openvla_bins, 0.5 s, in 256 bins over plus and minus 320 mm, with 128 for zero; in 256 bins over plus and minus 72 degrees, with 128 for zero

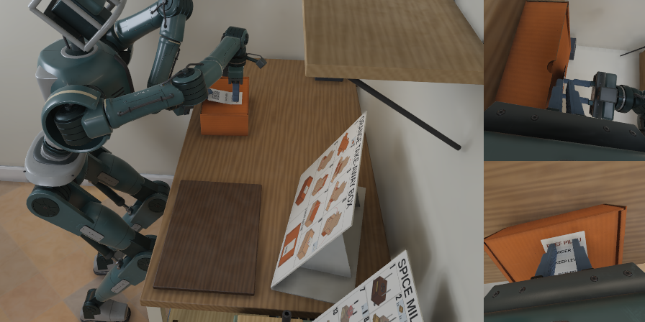R -20 -223 1645, -1 77 64, -2 64 -77, 30. L -114 -225 1637, 81 -20 56, 24 -74 -62, 8. Base. Camera 968, 1 -77 -63

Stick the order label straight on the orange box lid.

128 129 129 128 128 128 69 124 129 125 128 128 128 31 128 128 128
